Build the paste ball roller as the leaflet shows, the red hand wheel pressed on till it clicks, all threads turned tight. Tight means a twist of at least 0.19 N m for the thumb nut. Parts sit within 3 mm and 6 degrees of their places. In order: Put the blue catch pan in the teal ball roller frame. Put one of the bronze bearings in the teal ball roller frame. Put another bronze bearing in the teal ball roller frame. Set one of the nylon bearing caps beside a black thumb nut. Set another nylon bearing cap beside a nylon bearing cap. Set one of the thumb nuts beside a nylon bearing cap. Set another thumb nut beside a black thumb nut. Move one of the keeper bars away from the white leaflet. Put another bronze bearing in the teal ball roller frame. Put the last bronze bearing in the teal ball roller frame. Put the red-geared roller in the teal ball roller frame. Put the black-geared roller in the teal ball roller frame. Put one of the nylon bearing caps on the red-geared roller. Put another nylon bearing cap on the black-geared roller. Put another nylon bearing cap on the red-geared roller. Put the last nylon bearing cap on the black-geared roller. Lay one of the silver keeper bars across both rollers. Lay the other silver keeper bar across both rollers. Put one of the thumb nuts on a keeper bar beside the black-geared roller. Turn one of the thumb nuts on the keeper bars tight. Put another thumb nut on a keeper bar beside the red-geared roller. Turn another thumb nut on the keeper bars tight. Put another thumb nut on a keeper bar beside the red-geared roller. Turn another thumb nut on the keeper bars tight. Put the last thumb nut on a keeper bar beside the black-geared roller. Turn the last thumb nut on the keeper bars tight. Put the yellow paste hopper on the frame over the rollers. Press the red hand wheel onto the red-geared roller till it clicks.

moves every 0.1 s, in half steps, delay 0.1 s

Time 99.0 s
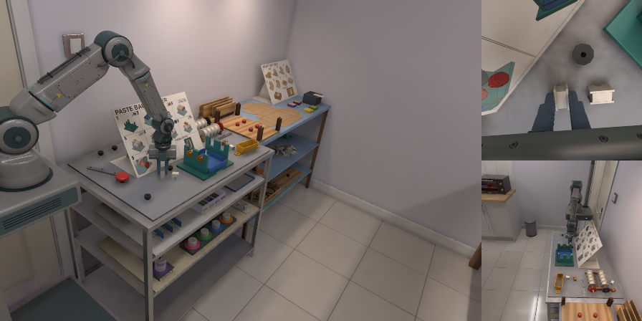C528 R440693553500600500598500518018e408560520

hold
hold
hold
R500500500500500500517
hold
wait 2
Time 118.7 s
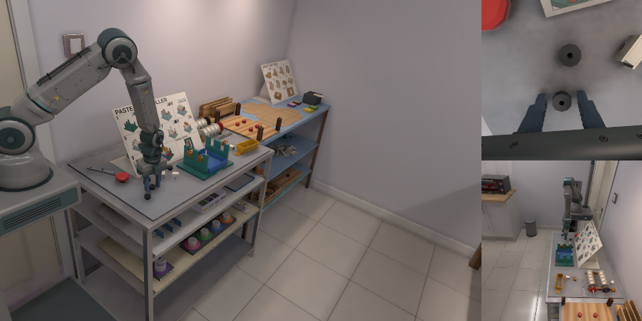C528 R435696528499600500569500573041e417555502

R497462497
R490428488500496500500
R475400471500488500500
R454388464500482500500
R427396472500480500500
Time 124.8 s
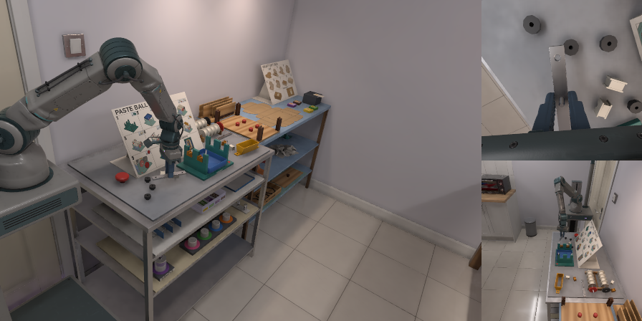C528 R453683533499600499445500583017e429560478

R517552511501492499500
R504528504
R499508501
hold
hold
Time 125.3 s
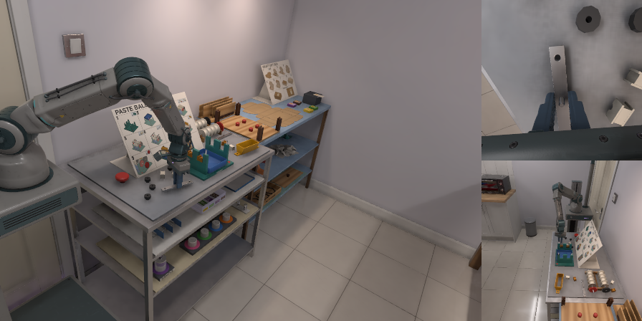C528 R459694535500600500439500579017e435570482

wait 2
R499502501
R500506500
R500510500
R500510500
R500510500
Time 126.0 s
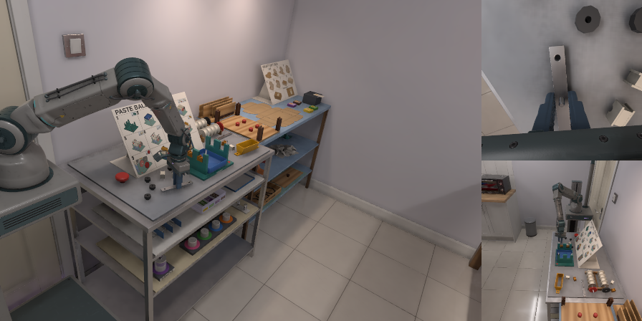C528 R459695535500600500439500579017e435571482

R500508500
R500498500
hold
hold
hold
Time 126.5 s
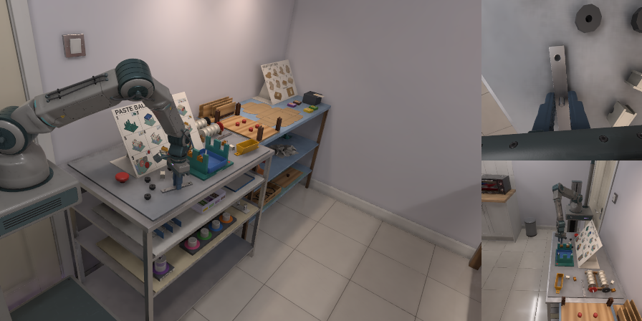C528 R459696535500600500439500579017e435571482

hold
hold
R500500500500500500517
hold
hold
hold
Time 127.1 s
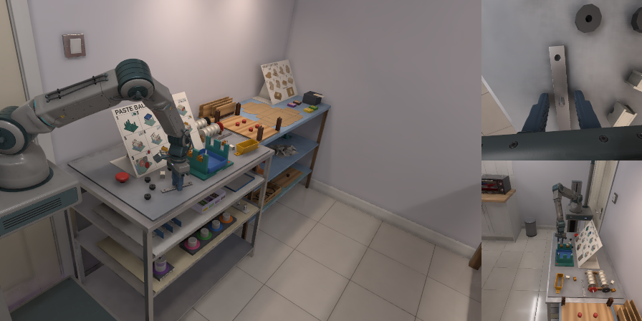C528 R459696535500600500439500579034e435571482

R499496499
R499478499
R494452497500506500500
R467424494500526500500
R436406489500552500500
R416398484500566500500
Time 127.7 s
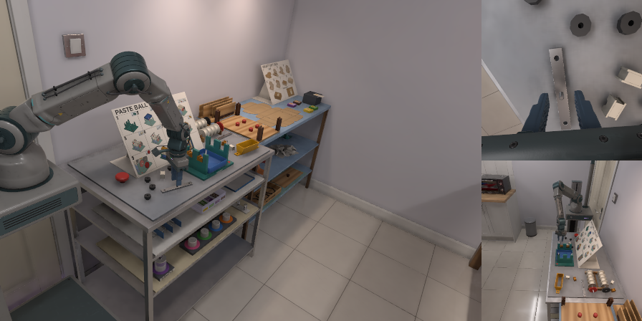C528 R457687535500600500445500583034e431564481

R412398483499570501500
R412398483499570501500
R413396484499570501500
R413396484499570501500
R415400485499568501500
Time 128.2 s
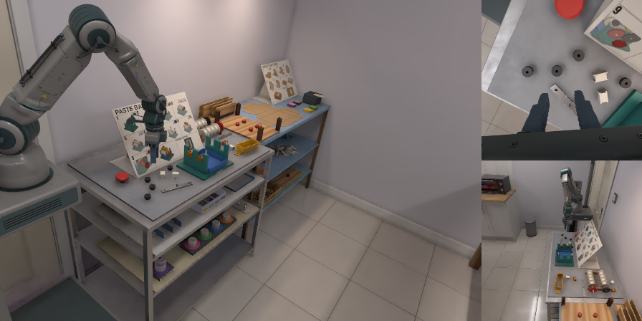C528 R435661530500600500503500600034e407537479

R429420488499556501500
R447442492501542501500
R473468494500524503500
hold
hold
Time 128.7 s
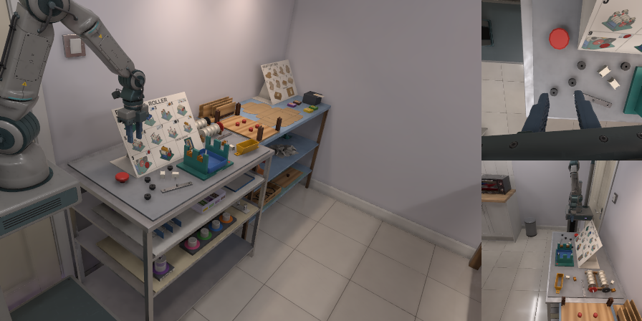C528 R419643527500600500545500589034e382524475

R500500500500500500500
hold
hold
hold
B496500501
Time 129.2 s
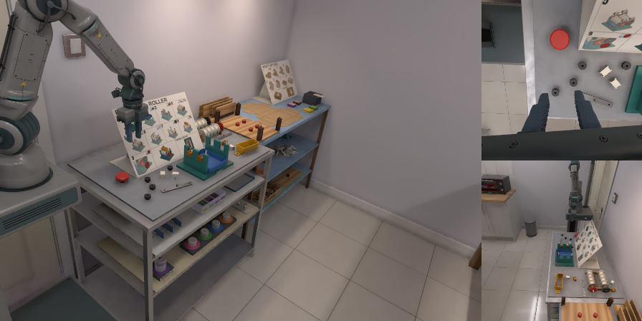C528 R419642527500600500546500589034e382523475

B487500502
R499500499 B476500505
B465500507
B456500509
B448499510
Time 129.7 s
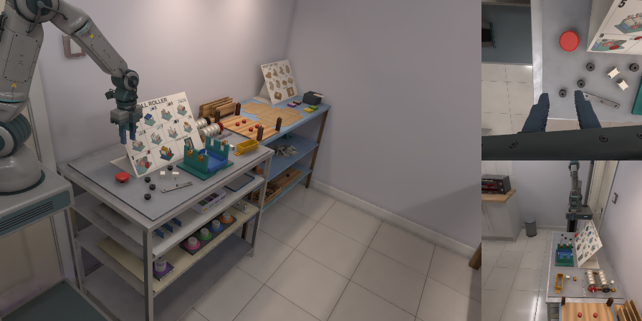C528 R412643520500600500545500589034e374523465

B441499512
B436499512
B432499510
B429499512
B428499513
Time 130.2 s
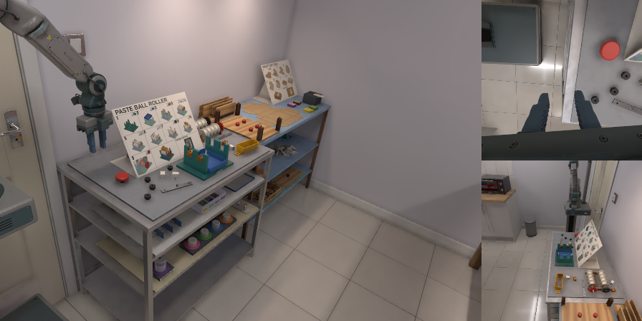C528 R393643499500600500541500591034e359523444

B429499512
B432499512
B436499511
B441499510
B447500508
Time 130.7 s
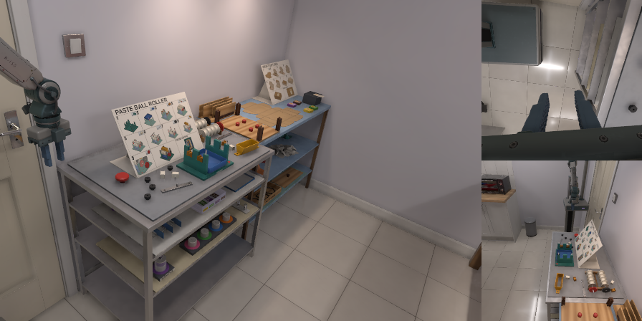C528 R371643471500600500537500593034e339523415

B456500507
B465500506
B475500506
B485500503
B496500501
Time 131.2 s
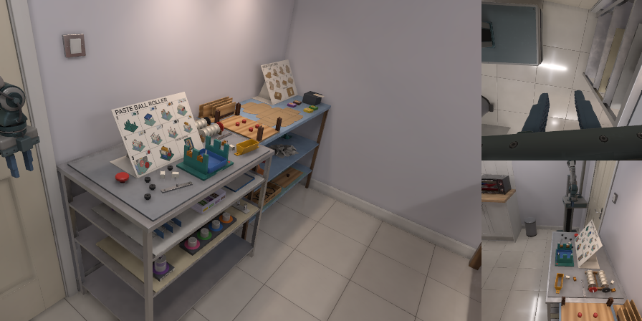C528 R358642454500600500535500594034e328523397

B503500495
B508500488
B511500479
B515500471
B519499464
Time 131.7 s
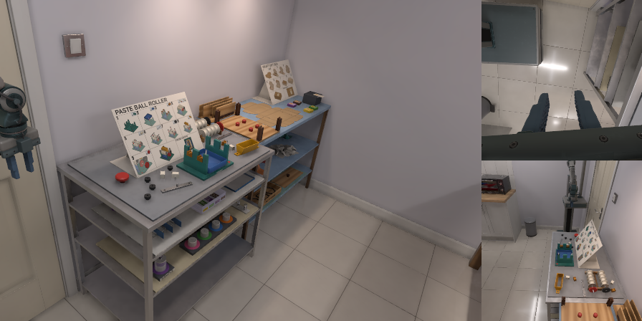C528 R361642453500600500537500593034e329523398

B522499458
R503500500 B526499452
B529498447
B533498440
B536498435
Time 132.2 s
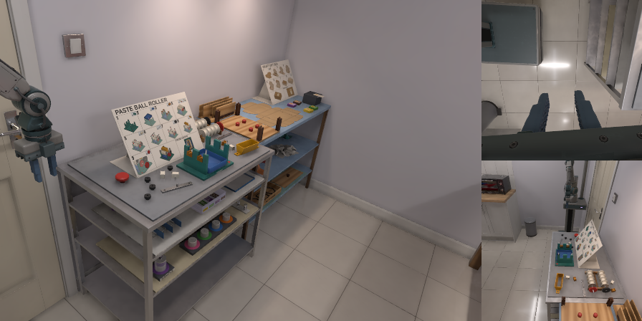C528 R380642451500600500551500586034e340523401

B539497431
B541497425
R501500498 B543497422
B544497420
B546496416
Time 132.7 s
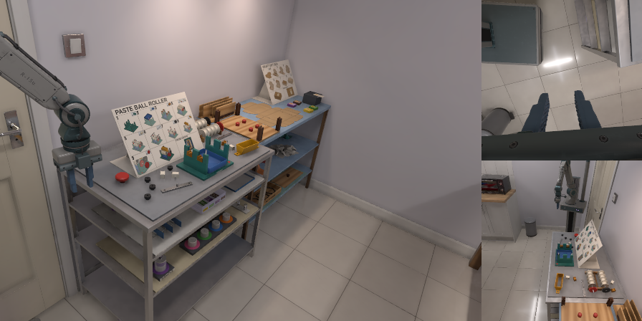C528 R409642442500600500572500570034e358523404

B547496413
B548496413
B548496413
B548496413
B548496413
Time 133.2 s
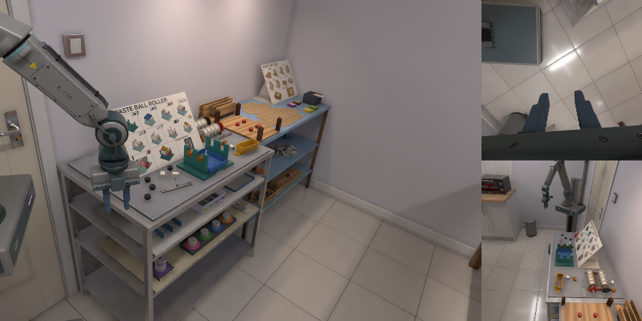C528 R443642419500600500591500541034e384523400

B547496414
B546496416
B545496419
B543496423
B541496426
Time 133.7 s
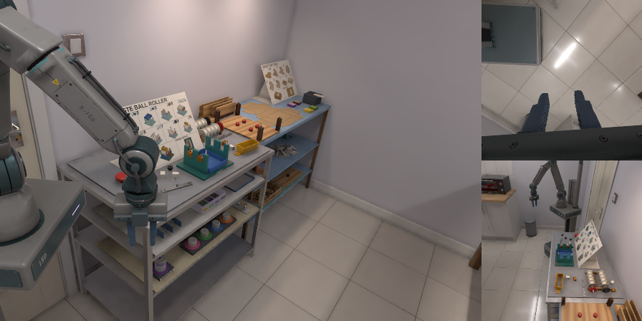C528 R464642392500600500599500515034e400523392

B539496431
B536497436
B533497442
B530497448
B527498453
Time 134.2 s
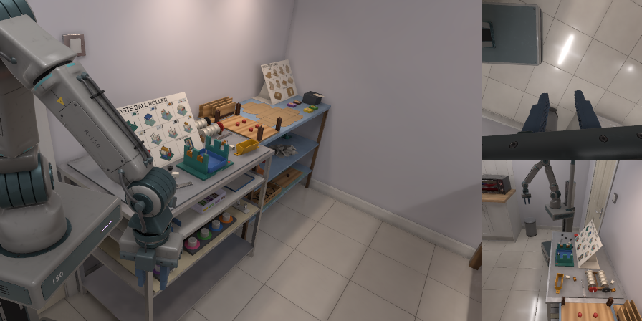C528 R475643364500600500599500489034e413523380

B523498461
B519498468
R499500503 B515499473
B511499481
B508499487
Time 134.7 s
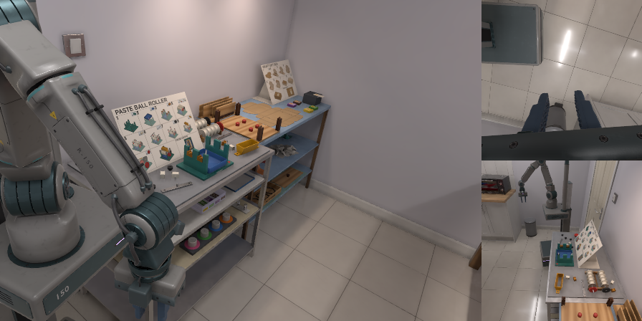C528 R479643347500600500597500475034e420523371

hold
B502499498
B504499503
B509499506
B514499512
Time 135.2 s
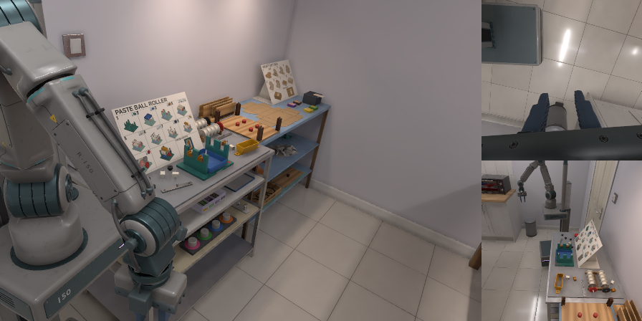C528 R480642345500600500596500473034e421523370

B519499519
B523500527
R503500501 B527500533
B531501539
R501500502 B535501542
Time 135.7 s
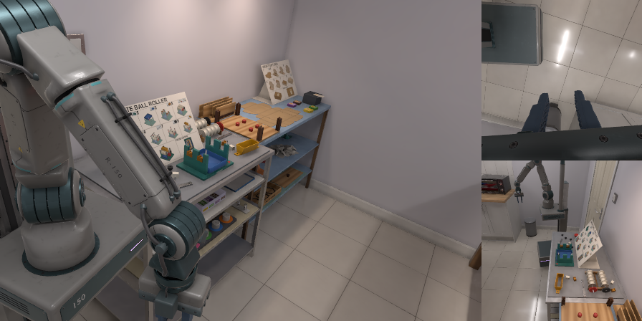C528 R492643344500600500597500477034e432523367

B539502547
B543502549
B547503552
B551503553
B554504556
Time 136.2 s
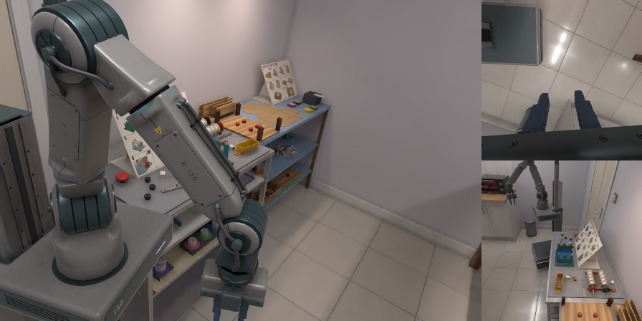C528 R518643350500600500600500490034e456523365

B557505557
R501500502 B560505559
B563505558
B566506559
B569506561
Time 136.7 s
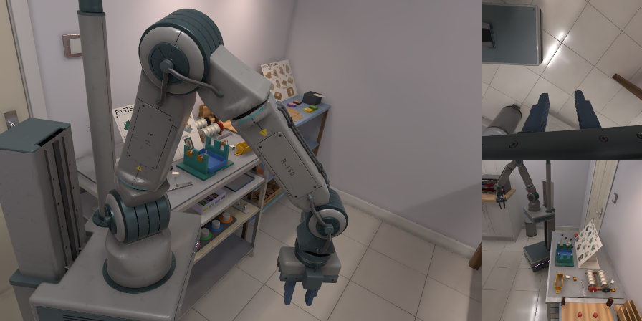C528 R554643366500600500600500509034e490523368

B571506561
B572506560
B574506562
B575506562
B577506563
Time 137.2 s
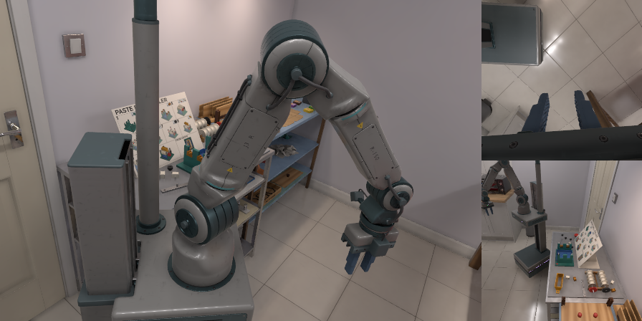C528 R594643393500600500595500532034e531523380

B578506565
B579506565
B579506566
B579506567
B579506567
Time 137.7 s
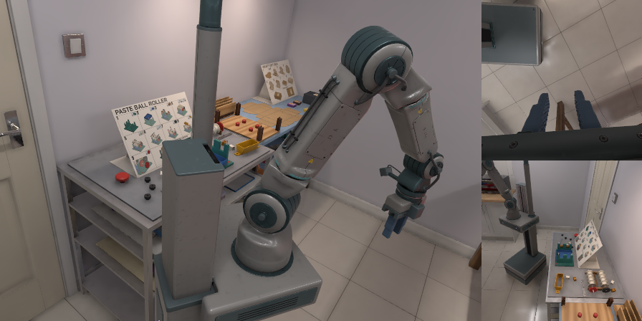C528 R629643431500600500584500554034e572523404

B579506566
B578506565
B578506564
B577505562
B576505560
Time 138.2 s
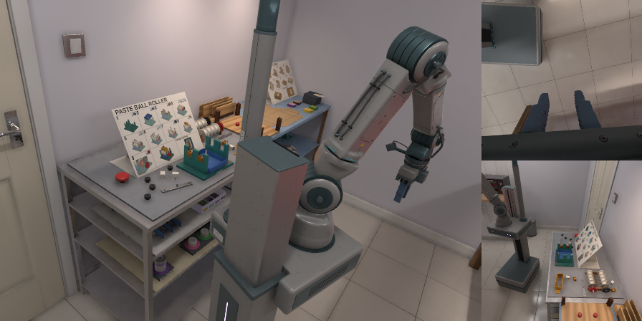C528 R654643478500600500567500574034e605523437

B574505560
B573505560
B571504556
B569504554
B566503552
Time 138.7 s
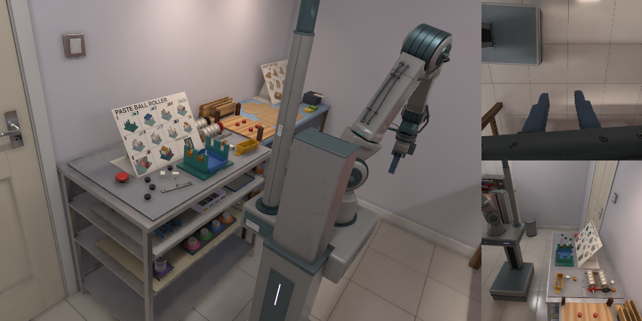C528 R667643526500600500548500588034e629523475

B564503551
R500500500 B561503548
B558502548
B555502544
B552502541
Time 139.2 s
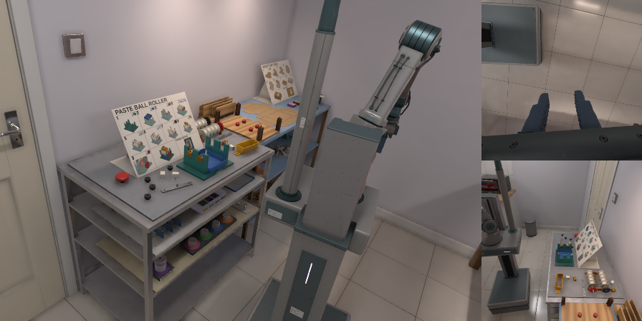C528 R668643569500600500530500595034e641524511

B549501540
B546501536
B542501534
B538501532
B534500528
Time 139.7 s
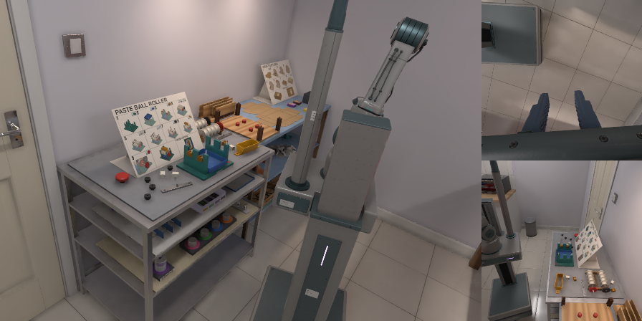C528 R663643603500600500514500599034e646524544

B530500523
B525500521
B521500519
B517500516
R502500499 B513500513
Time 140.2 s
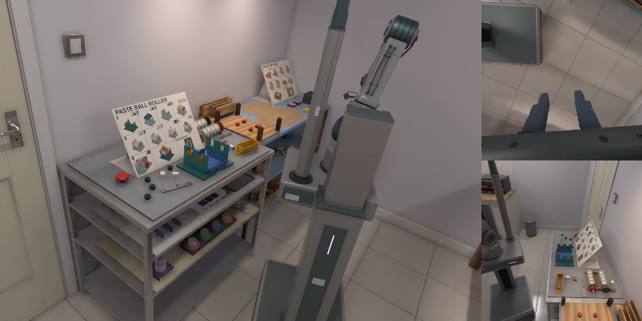C528 R659643619500600500507500600034e646524556

R502500499 B509500509
hold
B501500506
B501500512
B502500522
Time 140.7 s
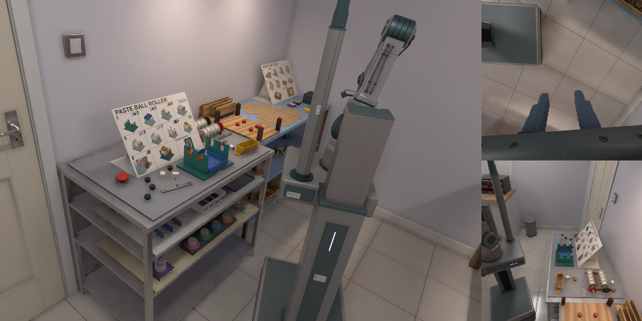C528 R658643624500600500504500600034e647524561

B504500531
R498500501 B505500539
B506500547
B507500554
B508500561
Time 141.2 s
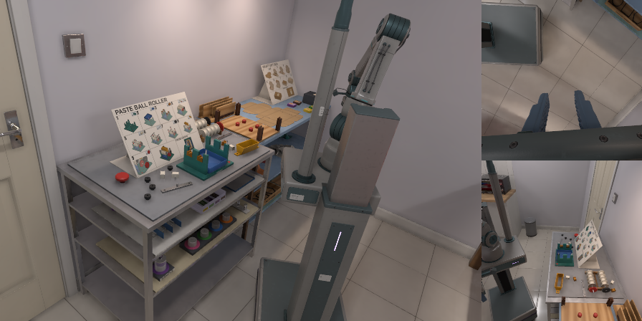C528 R646643630500600500493500600034e642524566

B509500567
R498500500 B509500572
B510501577
R500500500500498500500 B510501581
R500500500 B511501584
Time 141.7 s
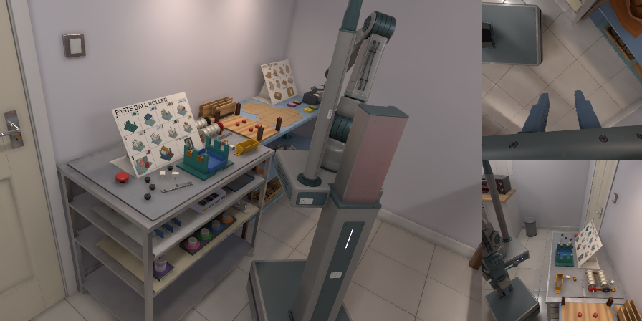C528 R620643638500600500469500595034e632524575

B511501585
B511501587
B510501586
B510501585
B510501582
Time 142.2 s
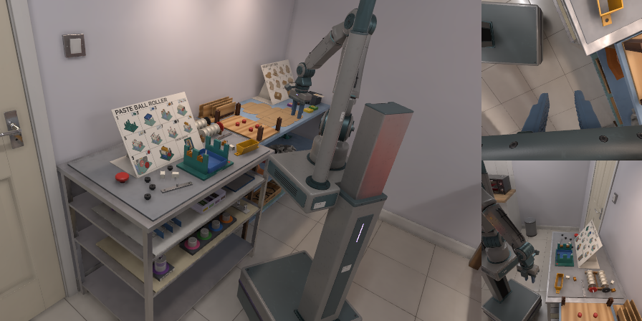C528 R586643638500600500441500581034e616524582

B510501579
B510501574
B509501568
B508501562
B507501555
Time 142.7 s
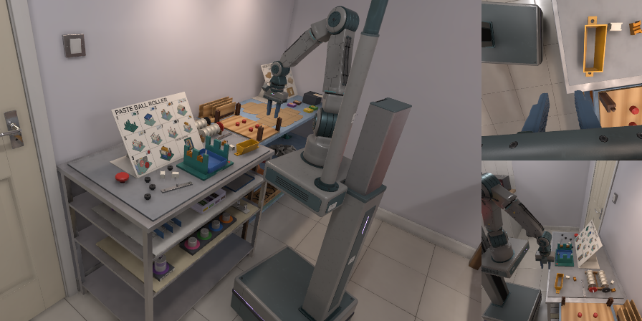C528 R556643630500600500421500561034e601524584

B506501548
R502500501 B505501540
B504500531
B502500522
R501500501500502500500 B501500513
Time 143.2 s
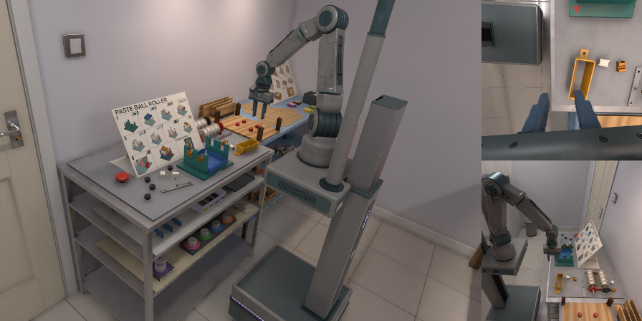C528 R540643621500600500412500547034e591524584

hold
hold
hold
hold
B503500500
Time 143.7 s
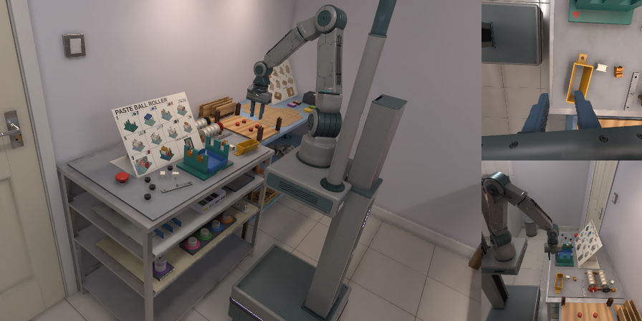C528 R538643620500600500411500546034e590524583

B514500500
B530500500
B543500499
B548500497
B543500497
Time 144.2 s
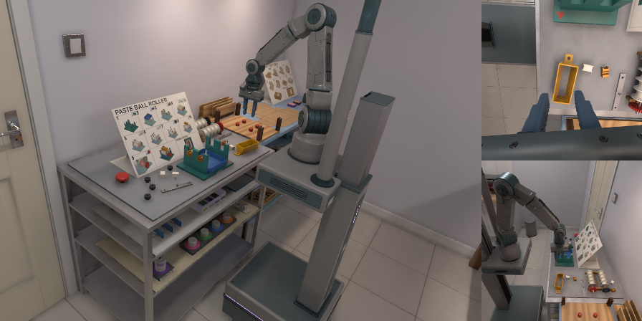C528 R527643627500600500411500546034e582523589

B529500498
hold
hold
hold
hold
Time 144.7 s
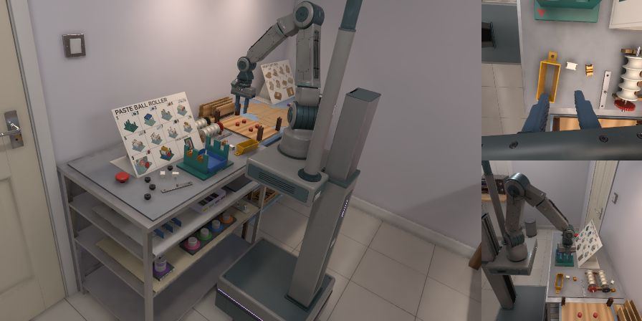C528 R520643633500600500411500546034e572524597

hold
hold
hold
hold
hold
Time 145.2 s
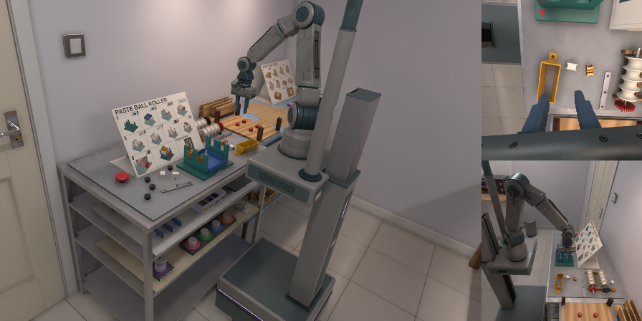C528 R519643633500600500411500546034e572524596

hold
R493520507
R483544515
R471574528
R463596534
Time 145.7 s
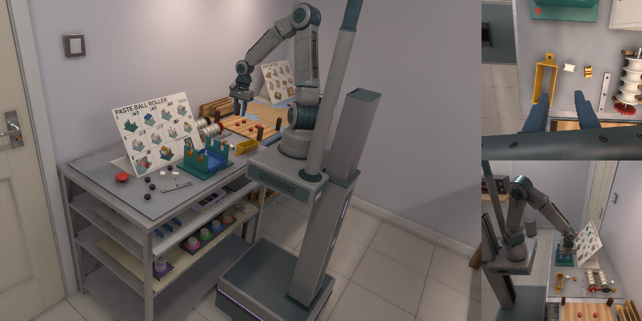C528 R517649635500600500411500546034e570526601

R459608538
R457612539
R457610539
R460606536501498501500
R471586528
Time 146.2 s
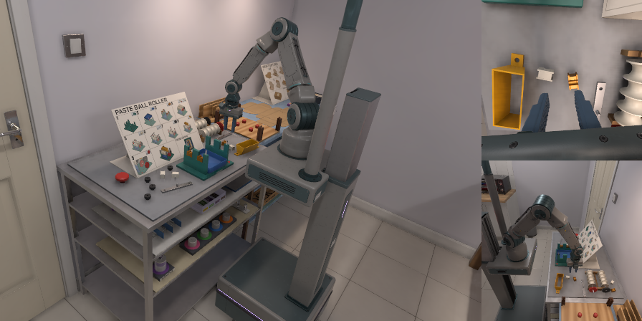C528 R506676644500600499411501546034e554543624

R483562515
R493532507
hold
hold
hold
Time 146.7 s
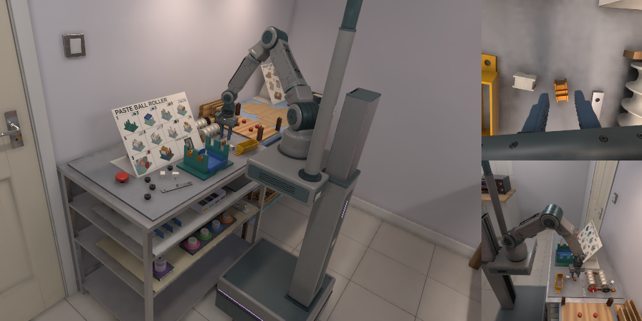C528 R503688648500600500411500545034e546554631

hold
R500520500501498499500
R500540500501496499500
R499544499500496500500
R501532499
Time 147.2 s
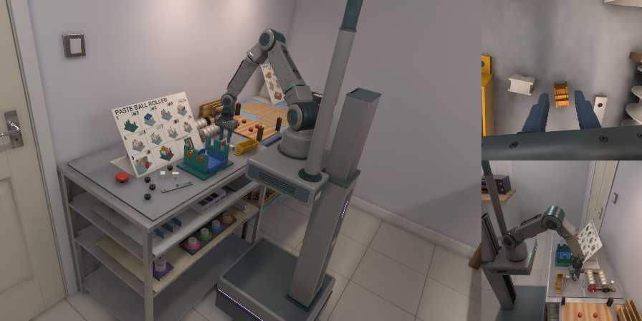C528 R503693647501600500410500543034e543556631

R503516500
hold
hold
R500500500500500500466
hold
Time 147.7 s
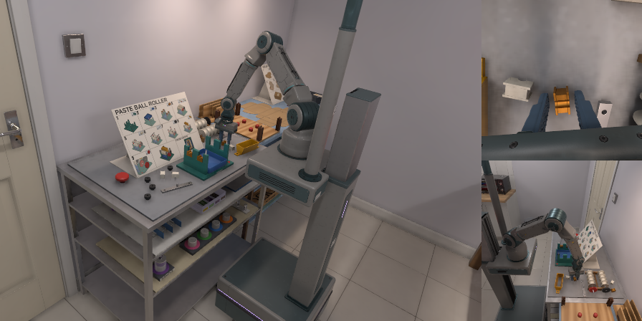C528 R503696647500600500410500543034e541559633

hold
hold
R500498500
R500486500
R500472500
R500464500
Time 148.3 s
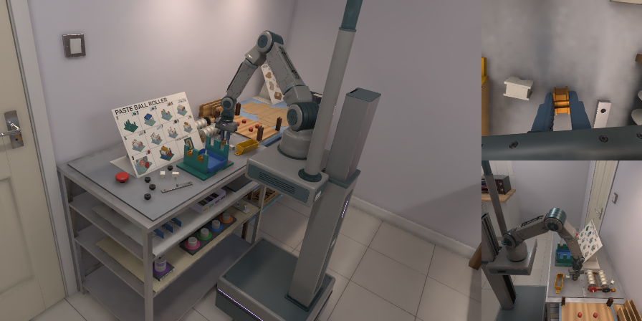C528 R503694647500600500410500543019e542559633

R500464500
R500476500
hold
hold
hold
R498488479500484500500
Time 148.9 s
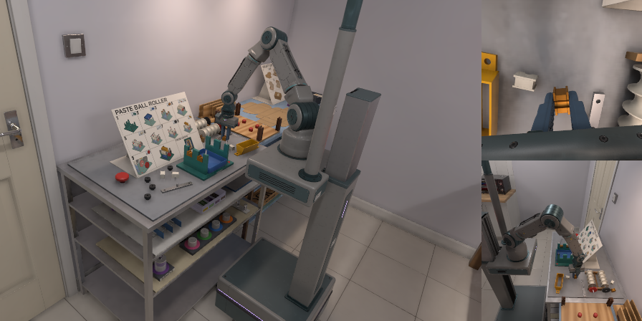C528 R504688647500600500410500543019e545554631

R497472453500466500500
R496454422500444500500
R496442402500428500500
R497434390500418500500
R497432387500416500500
